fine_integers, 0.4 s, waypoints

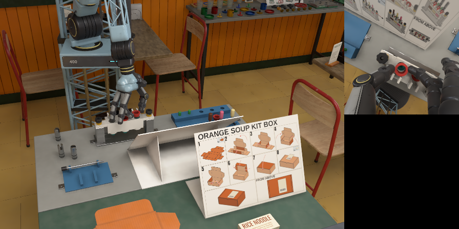R 487 242 928, 20 16 -97, 63 -78 0, 32, tips 0 -29 176, 30 106 170, 0 26 178, -30 106 170. Base. Camera 1815 248 1786, -83 10 -55, 9 100 3
48680,24170,92772,-28602,-10093,-3753,3187,0,-2929,17563,3034,10616,17049,0,2588,17799,-3034,10589,17022,0,0,0

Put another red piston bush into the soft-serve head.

48662,24337,92409,-28597,-10096,-3750,1688,0,-2569,17468,3034,10668,17010,0,2060,17678,-3034,10731,16977,9,4,0
